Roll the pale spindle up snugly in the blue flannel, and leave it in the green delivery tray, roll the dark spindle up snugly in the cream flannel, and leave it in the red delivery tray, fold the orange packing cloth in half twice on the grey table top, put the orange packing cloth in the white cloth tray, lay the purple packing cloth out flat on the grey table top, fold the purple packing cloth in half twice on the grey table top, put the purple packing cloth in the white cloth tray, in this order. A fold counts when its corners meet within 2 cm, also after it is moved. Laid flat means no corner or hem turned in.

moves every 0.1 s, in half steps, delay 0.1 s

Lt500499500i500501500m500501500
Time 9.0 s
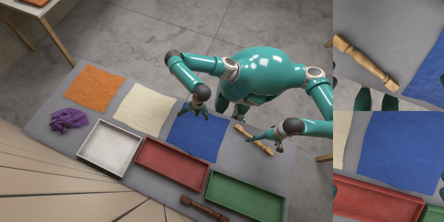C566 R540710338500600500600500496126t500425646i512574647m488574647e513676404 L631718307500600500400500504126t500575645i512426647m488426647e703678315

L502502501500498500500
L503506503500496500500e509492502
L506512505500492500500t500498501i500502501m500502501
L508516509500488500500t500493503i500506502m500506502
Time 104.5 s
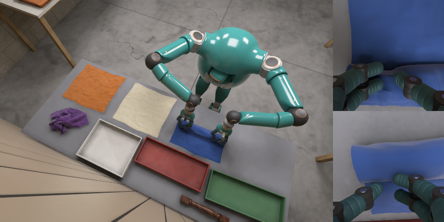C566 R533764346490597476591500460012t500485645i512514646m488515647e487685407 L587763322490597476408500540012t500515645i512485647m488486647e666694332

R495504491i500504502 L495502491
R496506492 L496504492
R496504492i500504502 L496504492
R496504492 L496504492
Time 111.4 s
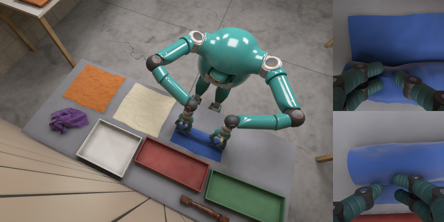C566 R531765339490597476592500460012t500485645i512513646m488515647e488687405 L584763316490597476408501540012t500515645i512485647m488486646e663696332

R498506499i500502501
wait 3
R498504499i500503502 L500506497
R497504495 L498504493m500498502
R496504492 L496504492
R495504491i500504502 L495504491
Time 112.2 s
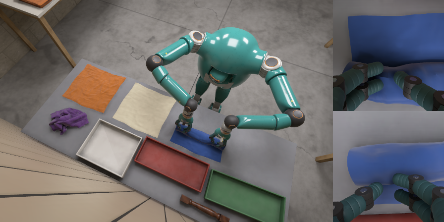C566 R531765339490597476592500460012t500485645i512513646m488515647e488687405 L584763315491597476408501540012t500515645i512485647m488487646e663696332

R495504491 L496504492
R496504492 L496502492
R496504492 L496502489m500497501
R496504492 L496504489m500497501
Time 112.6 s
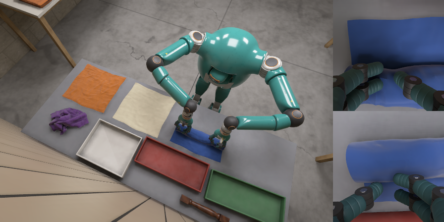C566 R530764337490597476592500460012t500485645i512514646m488515647e489687405 L583763314491597476408501540012t500515645i512485647m488486647e662696332

R496504492 L496504492
R496504492 L496502492
R496504492 L498504490
R496504492 L498504490
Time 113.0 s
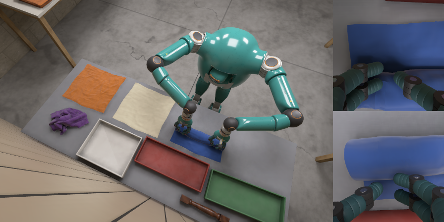C566 R529764336490597476592500460013t500485645i512514647m488515647e489687404 L583763312491597476408501540013t500515645i512485647m488486647e662696331

R496506492i500504501 L496504492
R496506492 L496504492
R496506492 L496504492
R498506493 L496504492
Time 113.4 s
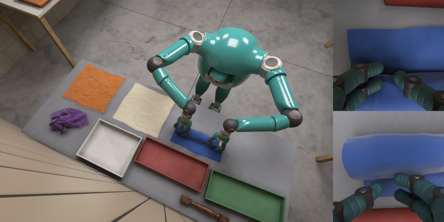C566 R528765334490597476592500460013t500485645i512515646m488515647e490688404 L582763310490597476408501540013t500515645i512485647m488485647e661696331

R498506493i500503502 L498504493
R498506493 L498506493
R498506493 L498506493m500499500
R499506494 L498504493
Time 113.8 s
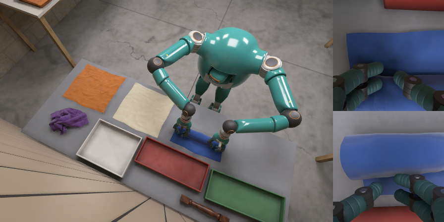C566 R528765333490597476592500460013t500485645i512515647m488515647e490688403 L581764309490597476408501540013t500515645i512485647m488485647e660697331

R499506494 L498504493
R498506493i500502500 L497504495
R498506493i500501500 L497506495
R499506494 L496508492
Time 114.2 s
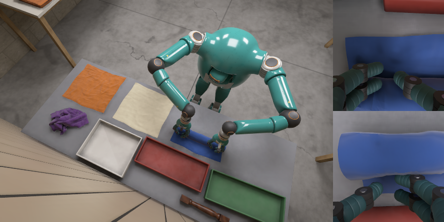C566 R527766331490597476592500460013t500485645i512516648m488515647e491689402 L581765308490597476408501540013t500515645i512485647m488485647e659698331

R499506494 L496510492
R497506495 L497508495m500501500
R497506495i500500499 L498506496
R497508495 L498506496
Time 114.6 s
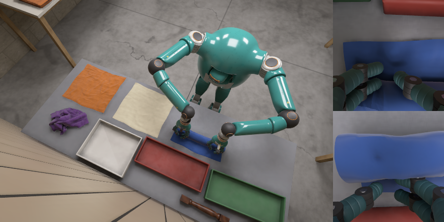C566 R527767330490597476592500460013t500485645i512516647m488515647e491690402 L580766306491597476408501540013t500515645i512485647m488484647e658699331

R499510494i500499499 L498506496
R499512494i500499500 L498508496m500501499
R497512495 L498510496
R497514495 L498512493
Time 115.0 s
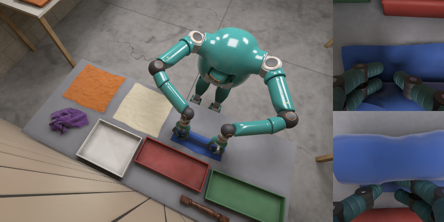C566 R526769329490597476592500460013t500485645i512515646m488515647e492691401 L580767305490597476408501540013t500515645i512485647m488485647e658699331

R498512496 L498510496
Ri500499500
R500500500
L500500500m500500501
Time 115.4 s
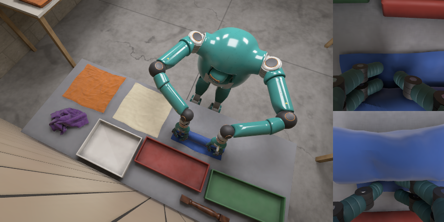C566 R526771328489597476592500460013t500485645i512515647m488515647e492693400 L579770304490597476408501540012t500515645i512485647m488486646e657700331

hold
R498498499 L500498497
R497496495 L498496493
R495492491 L495492491
R494488488500502497500 L494488488500500503500
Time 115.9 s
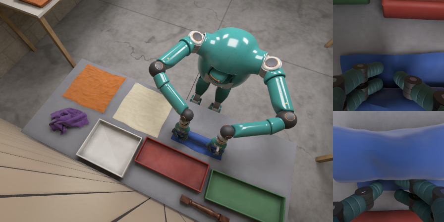C566 R525771327489597476592500460013t500485645i512514647m488515647e492693400 L579769304490597476408501540012t500515645i512485647m488486647e657700331

R498482490 L496482489
R498476496 L498476496
R500470503 L499472502
R501470506 L502470504
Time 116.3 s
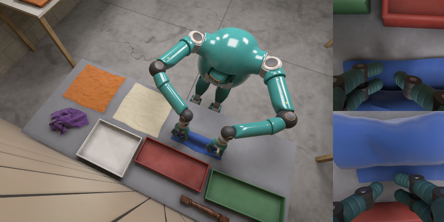C566 R525767325490597476591499459013t500485645i512514647m488515647e492691400 L578766302489597476408500540012t500515645i512485647m488486647e657699331

R502474507 L505474507
R506478512 L507478511
R509482518 L507482516
R509486520 L508486522
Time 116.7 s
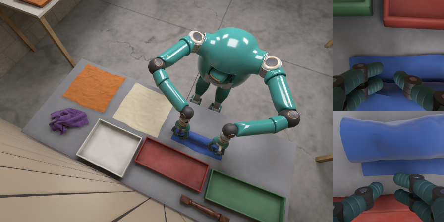C566 R525761327490597476591499460013t500485645i512514647m488515647e491688402 L579760303489597476408500540012t500515645i512485647m488486647e658696331

R508492519 L509492520
R506496515e499486504 L509494515
R504498511e500488503 L504498508
Re500498500 L501500506
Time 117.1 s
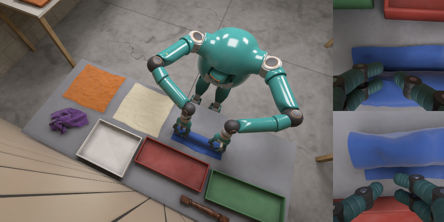C566 R527759331490597476591499459013t500485645i512514647m488515647e490686404 L581758307489596476408500540012t500515645i512485647m488486647e661694332

L500502503
hold
hold
hold
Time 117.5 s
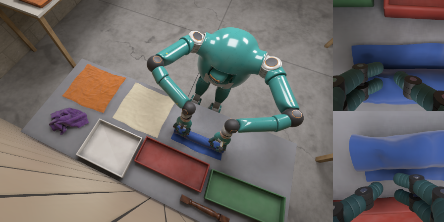C566 R527759332491597476591499459013t500485645i512514647m488515647e490686404 L581757308489596476408500540012t500515645i512485647m488486647e661694331

hold
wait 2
R503504505500500503500 L502504507
R506506512 L504506514501500498500
R506508512 L506508512
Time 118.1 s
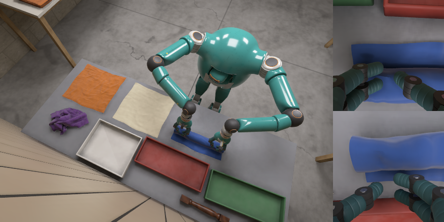C566 R528759333490597476591500460013t500485645i512514647m488515647e490686404 L581758309489597476408500540012t500515645i512485647m488486647e661695332

R504510508 L504508508
R502512504 L501510506
R502512501 L500512503
R502514501 L500514500
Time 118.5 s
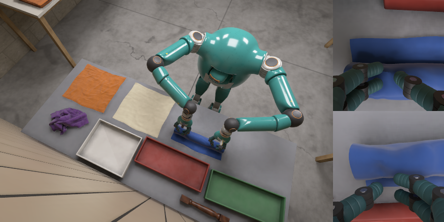C566 R528762334489597476591500459013t500485645i512514647m488515647e489687404 L582760311490597477408500540012t500515645i512485647m488486647e661695331

R500514500 L500514500
R500508500 L500510500
hold
hold
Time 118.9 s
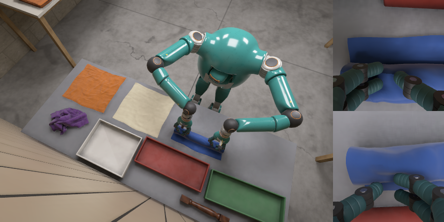C566 R528764334489597476591500459013t500485645i512514647m488515647e490688404 L582762311490597477408500540012t500515645i512485647m488486647e661697331

hold
R500502500 L500502500
R498504499 L500504500
R498506499 L500504497
R500506497 L500504497
R501506498 L500506500
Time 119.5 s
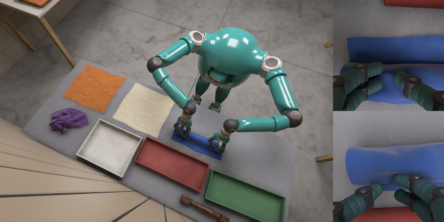C566 R528764334489597476591500460013t500485645i512514647m488515647e490688404 L582763310490597477408500540012t500515645i512485647m488486647e661697331

R500506500 Lm500499500
Ri500501501 Lm500499500
Ri500502501
L498506499m500498500
R498506499i500503501
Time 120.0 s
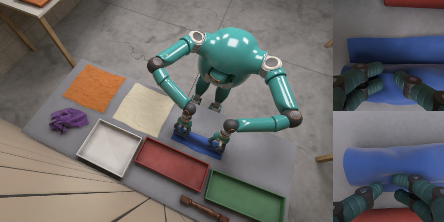C566 R529765334490597476591500460012t500485645i512513646m488515647e490689403 L582763310490597477408500540012t500515645i512485647m488486646e661697331

hold
Ri500503502
R497504500i500504502 Lm500498501
Lm500498502
Ri500504502
R497506497i500504502 L498504499
R497504495 L498504496
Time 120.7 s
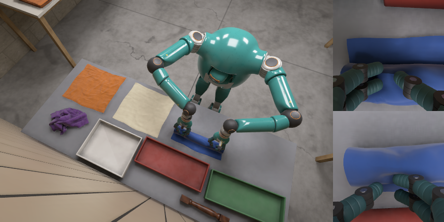C566 R528765334490597476591500460012t500485645i512513646m488515647e490689403 L582763310490597477408500540012t500515645i512485647m488486646e661697331

R496504492i500505502 L496504492
R495504491 L495504491m500498502
R495504491 L495502491
R495504491i500505502 L498502490
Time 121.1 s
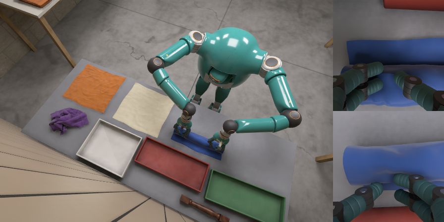C566 R528765333490597476591500460012t500485645i512514646m488515647e490689403 L581763309490597477408500540012t500515645i512485647m488486646e660697331

R495504491 L498504490
R496504492i500504502 L496504489
R496504492i500504502 L495504491m500497501
R496504489 L495504491
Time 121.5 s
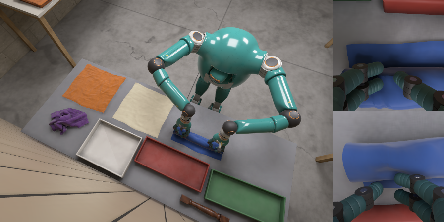C566 R527765331490597476591500460013t500485645i512515647m488515647e490689402 L581763308490597477408500540012t500515645i512485647m488486647e659697331

R496504489i500503502 L496502492
R496506492 L498504490
R495506493 L498504490
R495506493i500502501 L496504492
